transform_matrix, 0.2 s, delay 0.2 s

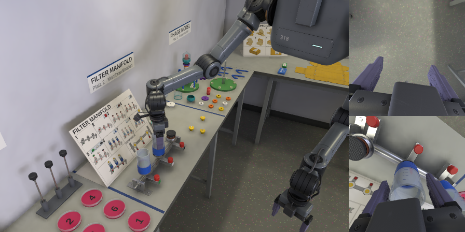R 576 -313 148, 0 0 -100, 46 89 0, 77. L 437 275 61, 0 0 -100, 0 -100 0, 94. Base. Camera 1116 437 904, -54 -63 -56, -76 65 0
right matrix: -0.886 0.463 0.003 0.576 0.463 0.886 -0.004 -0.313 -0.005 -0.002 -1.000 0.148; gripper: 0.077
left matrix: 1.000 0.000 -0.001 0.437 0.000 -1.000 0.000 0.275 -0.001 0.000 -1.000 0.061; gripper: 0.094
base: 0.000 0.000 0.000

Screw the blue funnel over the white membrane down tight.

right matrix: -0.999 0.055 -0.001 0.576 0.055 0.999 0.000 -0.313 0.001 0.000 -1.000 0.148; gripper: 0.044
left matrix: 1.000 0.000 0.000 0.438 0.000 -1.000 0.000 0.275 0.000 0.000 -1.000 0.061
